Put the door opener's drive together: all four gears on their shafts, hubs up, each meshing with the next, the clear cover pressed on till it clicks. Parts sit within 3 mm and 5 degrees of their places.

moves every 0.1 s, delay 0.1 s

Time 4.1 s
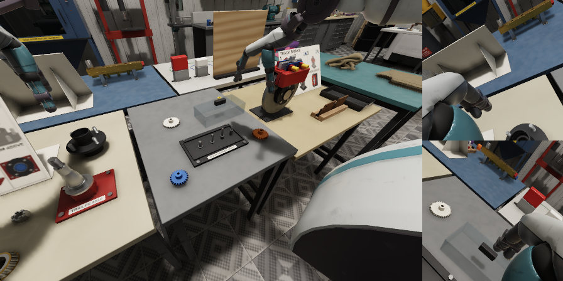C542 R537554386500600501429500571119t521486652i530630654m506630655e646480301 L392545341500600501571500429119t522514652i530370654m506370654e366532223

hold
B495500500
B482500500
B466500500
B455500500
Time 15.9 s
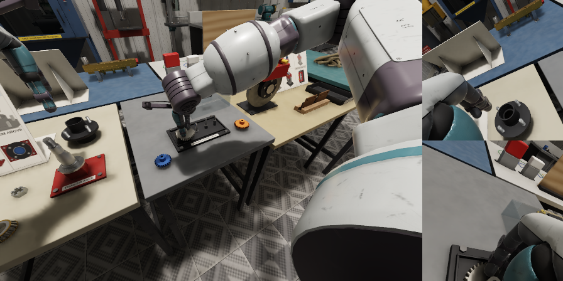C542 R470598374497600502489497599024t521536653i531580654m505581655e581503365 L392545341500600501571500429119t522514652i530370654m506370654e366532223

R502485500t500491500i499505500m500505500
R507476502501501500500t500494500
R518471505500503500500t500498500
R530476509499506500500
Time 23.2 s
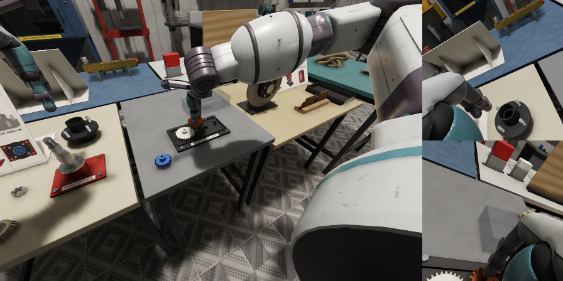C542 R482588381495600502490498599012t522541653i530575655m506573654e601509359 L392544341500600501571500429119t522514652i530370654m506370654e366532223

R500512500
R500511500
R500508500500498500500
R500506500500495500500
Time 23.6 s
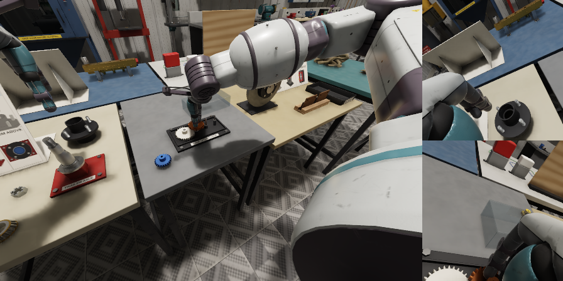C542 R482593381495600502489498599012t522541653i530574655m506573654e600510360 L392544340500600501571500429119t522514652i530370654m506370654e366531223

R500503500500490500500
R500502500500484500500
R500503500500482501500
R500503500500482501500
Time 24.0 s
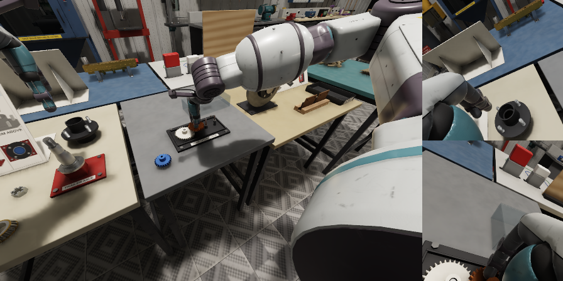C542 R482593381495600501470498595012t522541653i530574655m506573654e606514358 L392544341500600501571500429119t522514652i530370654m506370654e366532223

R500504500500483501500
R500503500500486501500
R500503500500491500500
R500503500
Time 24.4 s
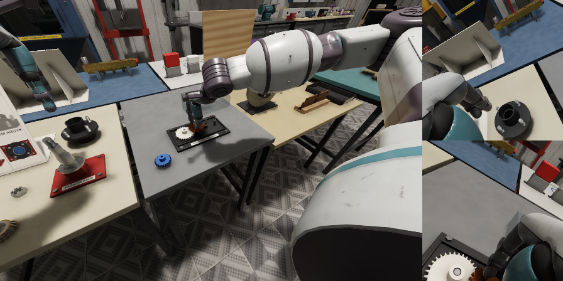C542 R482595381495600500451498587012t522541653i530574655m506573654e612518355 L392544341500600501571500429119t522514652i530370654m506370654e365532223

hold
R500501500500500501500
hold
hold
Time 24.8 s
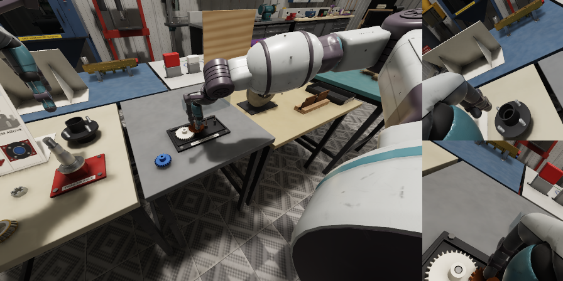C542 R482595381494600500450497587012t522541653i530574655m506573654e613519355 L392544341500600501571500429119t522514652i530370654m506370654e366532223

Rt501507498i499495498m500498499
Rt499500500i500499500m500499500
Rt500499500i500501500m500501500
hold
Rt501499500i500501500m500501500
Ri500501500m500502500
Rt500496500i500504500m500505500
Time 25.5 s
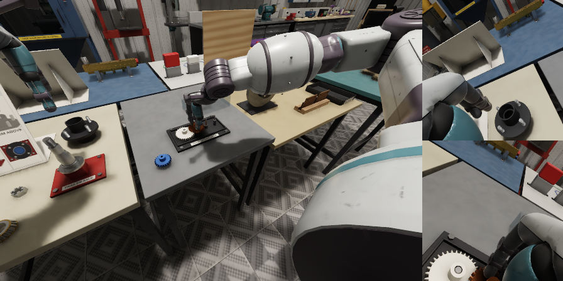C542 R482595381494600500450497587016t521539653i530577655m505575654e613519355 L392544341500600501571500429119t522514652i530370654m506370654e366532223

Rt500495500i500504500m500505500
hold
Rt500496500i500501500m500501500
R499495500t501495500i500502500m500503500
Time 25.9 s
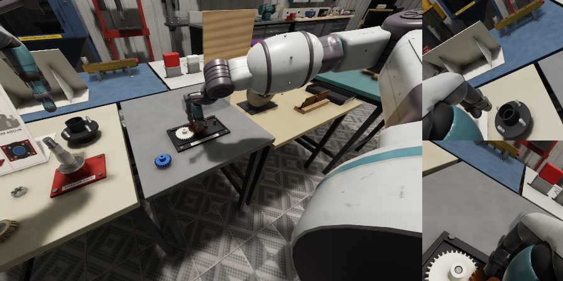C542 R482595381494600500450497587025t521534653i530580655m505579654e613519355 L392544341500600501571500429119t522514652i530370654m506370654e366532223

R498485498t501492500i500505500m500508501
R494479490500502499500t500496500m500507500
R486481477500506499500t500499500m500504500e479480508
R478488466500508498500e465473514
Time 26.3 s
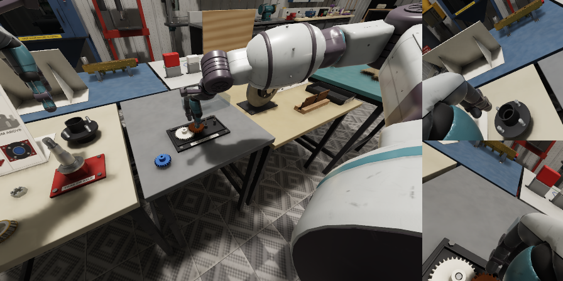C542 R479588376494600500454497589036t522528653i530585655m505586654e609514356 L392544341500600501571500429119t522514652i530370654m506370654e365532223

R474496460500509498500t500502500e452465515
R472501457500509498500e443463515
R472502456500509498500
R472501457499509498500
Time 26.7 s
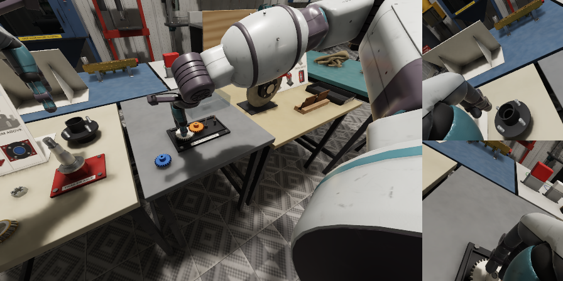C542 R468588358496600501466498594035t522530653i530585655m505586654e586500362 L392545341500600501571500429119t522514652i530370654m506370654e366532223

R473502457499509498500
R475503460500509498500
R478504465500508498500e440484501
R484506475500505499500
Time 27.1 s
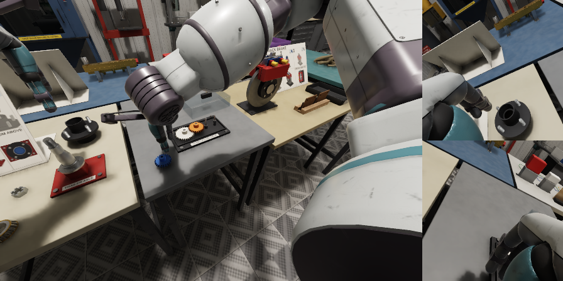C542 R458589341499600501479499598035t522530653i530585655m505586654e558489363 L392545341500600501571500429119t522514652i530370654m506370654e366532223

R492508488
R498508497
R500506500499500500500
hold
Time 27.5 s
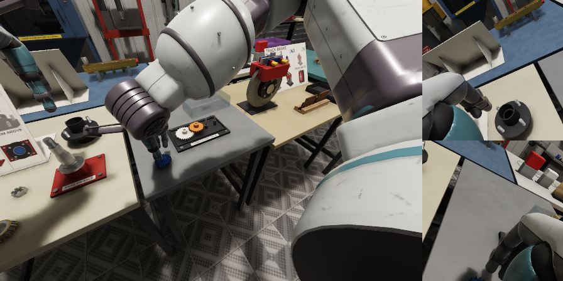C542 R455592338499600501481499598035t522530653i530585655m505586654e551489363 L392545341500600501571500429119t522514652i530370654m506370654e366532223

hold
R500500500
hold
hold
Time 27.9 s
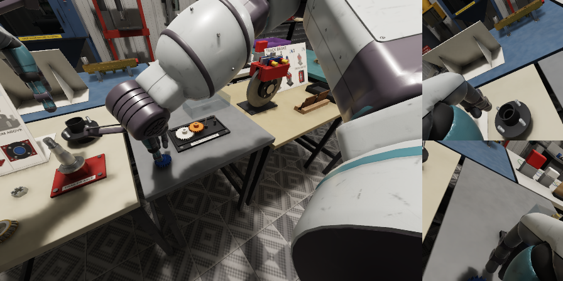C542 R455592338499600501481499598035t522530653i530585655m505586654e551489363 L392545341500600501571500429119t522514652i530370654m506370654e366532223

R500505500t499503500i499497500m500497500
R499510500i499497499m500499500
R498513500t500507499i499495499m500498500
R499513500t500501500i500499500m500498500
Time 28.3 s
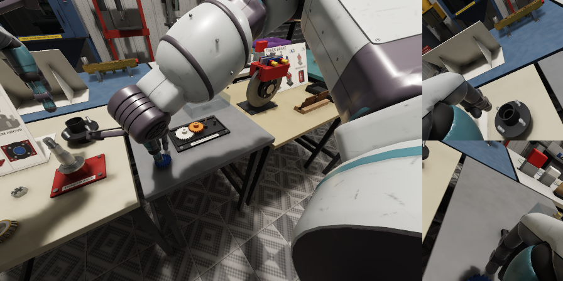C542 R455596338499600500481499598029t521534653i529582654m505585654e549491364 L392545341500600501571500429119t522514652i530370654m506370654e366532223

R500511500t500503499i500498500m500499500
R500509500t501507498i500495499m500497499
Rt500499500i500499500m501500500
R500501500i500502500m500499500
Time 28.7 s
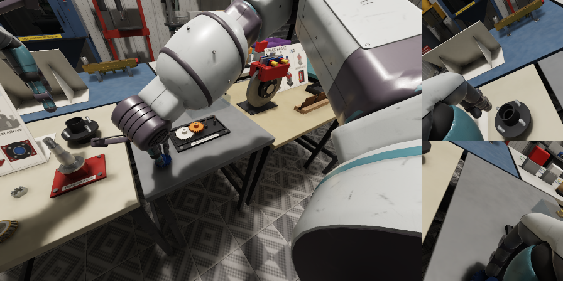C542 R455599338499600500481499598021t522539652i529578654m506582654e547493365 L392545341500600501571500429119t522514652i530370654m506370654e366532223

hold
Rt500500501i500498501m500498501
Rt500503500m500496500
Rt500504500i500496500m500495500
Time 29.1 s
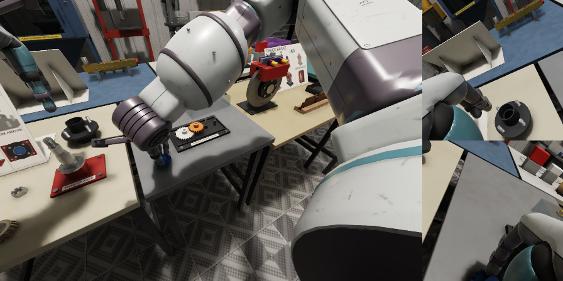C542 R455599338499600500481499598024t521536653i529579655m506581655e547493365 L392545341500600501571500429119t522514652i530370654m506370654e366532223

Rt500504500i500494500m500495500
Rt500504500i500493499m500495500
Ri500494500m500495500
Rt500499500i500500499m500495500
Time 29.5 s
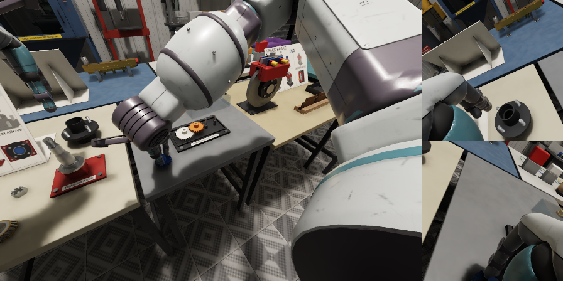C542 R455599338499600500481499598016t521538653i530575655m506575655e548493365 L392545341500600501571500429119t522514652i530370654m506370654e366532223

Rm500495500
Rt500506498i500495498m500499499
Rt501512497i500492498
R501495501t500509498i500494499
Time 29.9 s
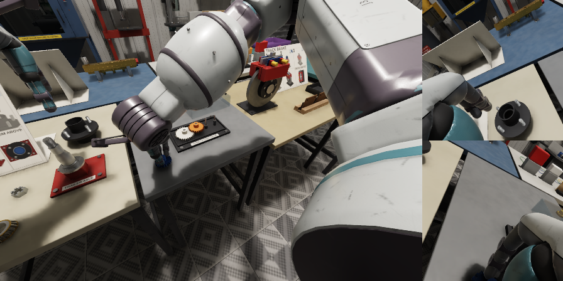C542 R455599338499600500481499598014t521538653i530574654m506573654e548493365 L392545341500600501571500429119t522514652i530370654m506370654e366532223

R502485503500501500500t501509498i500494499m500499499
R508479511t501509498i500493498m500497499
R518480522500501500500t501510498i500492498e540500498
R525483532500502500500e552506499
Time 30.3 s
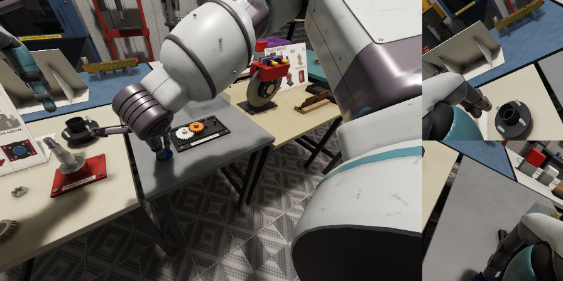C542 R459592343499600501482499598013t521539653i530574655m505573654e558491364 L392545341501600501571500429119t522514652i530370654m506370654e366532223

R529486538e557510497
R530487540500502500500t502512497i499491497m501497499e556512494
R530487540t502513496i499490496m501496498e554515492
R530486539500502500500t502514496e551519491
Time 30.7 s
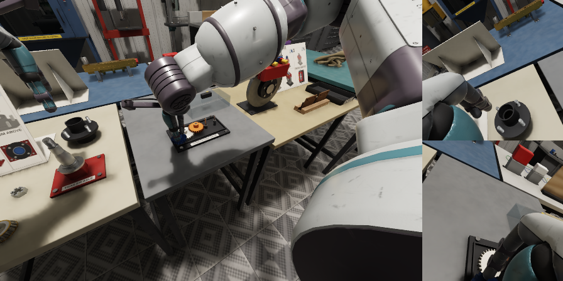C542 R471586359499600500485500599013t521540653i530573655m506573654e582496362 L392545341500600501571500429119t522514652i530370654m506370654e366532223

R530487539500502500500
R530487540501502500500
R530488540501502499500
R528489537501502499500
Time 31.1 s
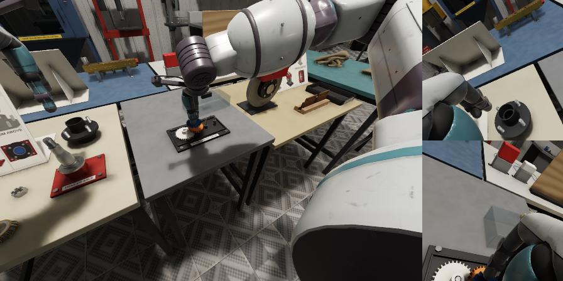C542 R484580377499600500487500599013t521540653i530573654m506573654e602505357 L392545341500600501571500429119t522514652i530370654m506370654e365532223

R524492532501502500500
R518497523
R510504512
R503507504
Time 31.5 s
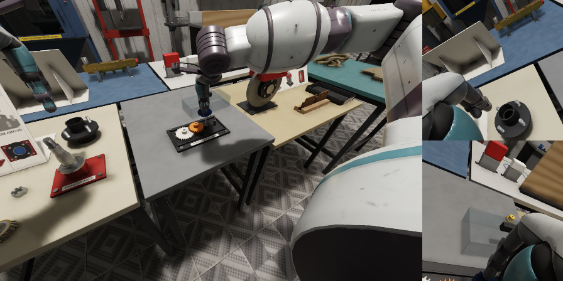C542 R492579387499600501489499599013t521540653i530573654m506573654e611511354 L392545341500600501571500429119t522514652i530370654m506370654e365532223

R500505501
R500502500
R500501500
hold
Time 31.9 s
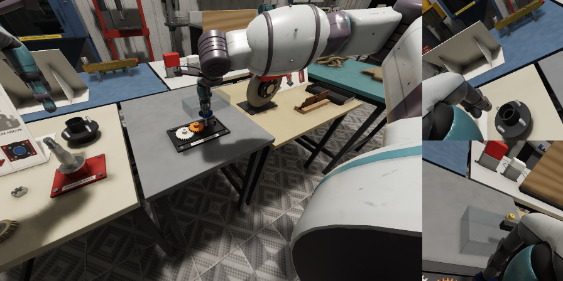C542 R492581387499600501489499599013t521540653i530573654m506573654e611512355 L392545341500600501571500429119t522514652i530370654m506370654e366532223

R500500500
hold
Rt503514496i499490497
hold
R500501500
R501503499501500502500
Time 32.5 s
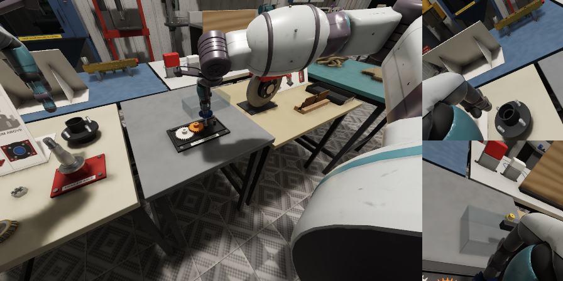C542 R492581387499600501489499599013t522540653i530574655m506573654e611512355 L392545341500600501571500429119t522514652i530370654m506370654e366532223

R501504499502500503500
R501504500
R500505500
R500506500
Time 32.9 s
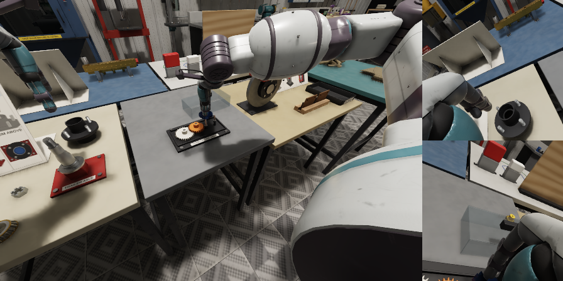C542 R492582387496600503489497599013t522540653i530574655m506573654e612514354 L392545341500600501571500429119t522514652i530370654m506370654e366532223

R500508500
R500511500
R500512500e499506502
R500512500
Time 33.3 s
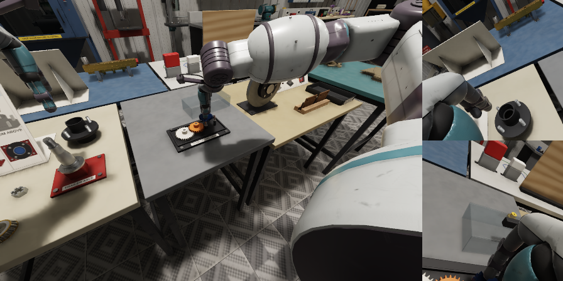C542 R492586387497600503489497599013t522540653i530574655m506573654e612515355 L392545341500600501571500429119t522514652i530370654m506370654e366532223

R501511500500499500500
R500507500500497500500
R500504499500493500500
R500502499500487500500
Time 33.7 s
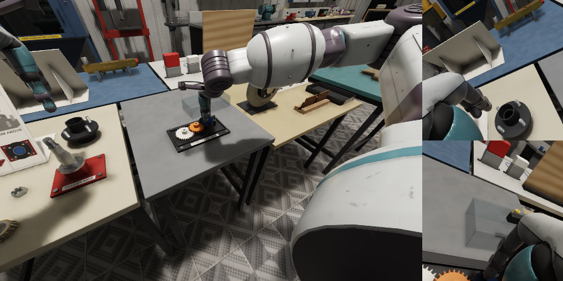C542 R492590387497600503486497599013t522540653i530574655m506573654e613517355 L392545341500600501571500429119t522514652i530370654m506370654e366532223

R500502500500483501500t502513496i500488496m500497499
R500502500500481501500
R500501500500482500500
R500502500500485500500
